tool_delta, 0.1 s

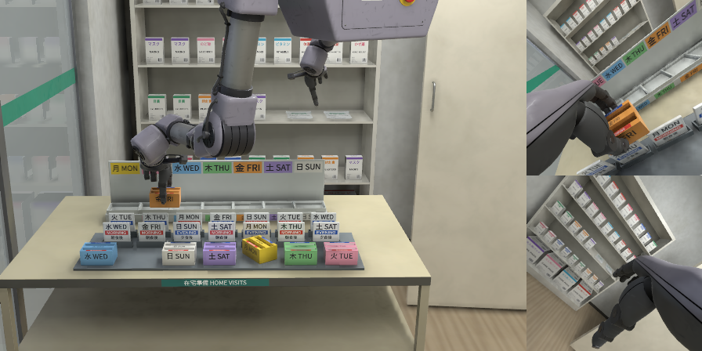R 177 393 2231, 20 89 42, -7 -41 91, 96, tips 15 -12 123, 26 105 124, 5 106 125, -16 106 122, -40 102 103. L -267 568 1667, 0 98 19, 5 19 -98, 50, tips 15 -12 124, 23 -78 126, 5 -78 125, -12 -42 56, -28 -39 51. Base. Camera 700, 0 30 95, 100 0 0

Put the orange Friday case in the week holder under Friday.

R499500500 L501500500500500500485t501487499i500506499m500506499r500500500l500500500 B500482500
